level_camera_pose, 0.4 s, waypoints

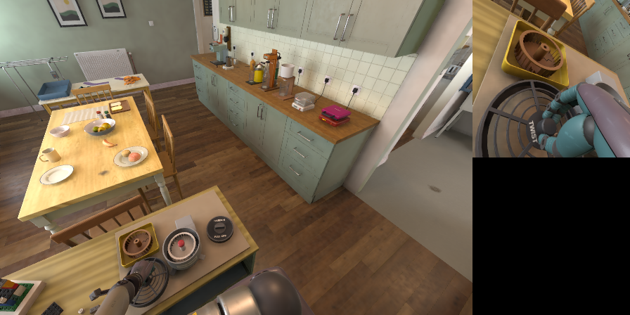R -389 909 270, 0 100 0, -17 0 99, 20, tips 15 29 124, 23 64 125, 7 63 125, -10 40 60, -21 41 54. Base. Camera 1765, 0 65 76, 100 0 0
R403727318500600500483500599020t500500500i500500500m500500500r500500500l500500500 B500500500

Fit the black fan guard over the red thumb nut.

R407705322500600500435500576005t502525491i498487496m499487495r500501498l500501498
